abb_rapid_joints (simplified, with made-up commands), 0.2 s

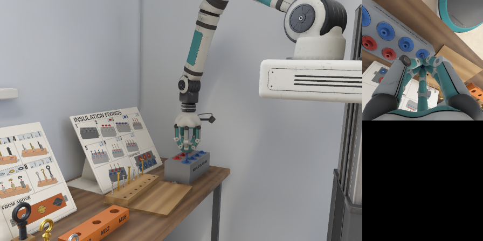R joints 32 53 106 0 21 -99, 476 -258 136, 0 0 -100, 40 92 0, 8, tips 0 -13 146, 12 -5 146, 8 9 146, -7 9 146, -11 -4 146. Torso joints 864. Base. Camera 99 858 432, 34 -93 -15, -94 -35 3
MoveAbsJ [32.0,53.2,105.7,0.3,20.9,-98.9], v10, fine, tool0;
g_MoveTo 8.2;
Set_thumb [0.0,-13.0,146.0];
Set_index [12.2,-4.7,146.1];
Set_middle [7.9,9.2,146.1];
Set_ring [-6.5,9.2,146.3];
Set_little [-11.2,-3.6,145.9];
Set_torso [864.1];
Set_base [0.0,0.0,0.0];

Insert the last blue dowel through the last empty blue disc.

MoveAbsJ [32.0,56.5,104.0,0.3,19.2,-98.9], v150, fine, tool0;
g_MoveTo 0.0;
Set_thumb [0.0,-5.2,141.6];
Set_index [0.3,0.2,139.1];
Set_middle [1.5,-0.4,140.0];
Set_ring [-0.1,-0.5,140.0];
Set_little [-0.5,-0.2,139.5];
